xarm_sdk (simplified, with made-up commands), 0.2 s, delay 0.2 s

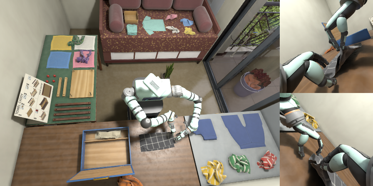R 428 187 84, 24 3 -97, 96 13 24, 0, tips 12 32 105, 17 41 105, 4 41 105. L 463 237 38, 6 -62 -78, -68 54 -49, 44, tips 13 -11 105, 18 -68 105, 3 -68 106. Base. Camera 720 -303 1580, -44 13 -89, 10 99 9
right.set_servo_cartesian([428.3, 186.9, 83.8, 166.2, 0.1, 97.8])
right.set_gripper_position(0)
right.move_thumb(12.2, 31.8, 105.2)
right.move_index(17.4, 40.6, 105.0)
right.move_middle(4.1, 40.5, 105.3)
left.set_servo_cartesian([462.9, 236.9, 37.6, -147.8, -23.1, -142.3])
left.set_gripper_position(464)
left.move_thumb(12.7, -11.2, 104.5)
left.move_index(17.7, -67.5, 105.4)
left.move_middle(3.0, -68.2, 105.5)
base.move(0.0, 0.0, 0.0)

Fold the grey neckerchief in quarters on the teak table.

right.move_thumb(14.4, 52.0, 97.3)
right.move_index(16.2, 29.7, 100.3)
right.move_middle(4.2, 35.3, 102.6)
left.set_servo_cartesian([454.8, 212.3, 28.9, -148.9, -27.2, -137.9])
left.set_gripper_position(468)
left.move_thumb(12.9, -10.9, 104.5)
left.move_index(17.7, -67.7, 105.4)
left.move_middle(3.1, -68.3, 105.5)
base.move(0.1, -0.2, 0.0)
